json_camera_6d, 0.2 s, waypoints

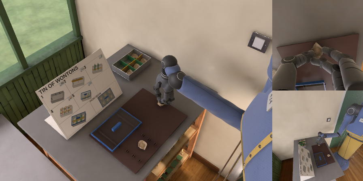R 142 52 1454, -7 70 71, 59 60 -54, 4, tips 0 -21 176, 15 22 179, -15 -10 160. Base. Camera 1171, 0 -67 -74
{"arm": {"position": [0.142, 0.052, 1.454], "rotation": [0.805, -0.379, 0.456, 0.588, 0.602, -0.539], "gripper": 0.004, "thumb": [0.000, -0.021, 0.176], "index": [0.015, 0.022, 0.179], "middle": [-0.015, -0.010, 0.160]}, "base": [0.000, 0.000, 0.000]}

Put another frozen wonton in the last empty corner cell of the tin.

{"arm": {"position": [0.141, 0.030, 1.431], "rotation": [0.798, -0.381, 0.466, 0.591, 0.641, -0.489], "gripper": 0.000, "thumb": [0.000, -0.011, 0.172], "index": [0.015, 0.010, 0.175], "middle": [-0.015, -0.011, 0.160]}, "base": [0.000, 0.000, 0.000]}
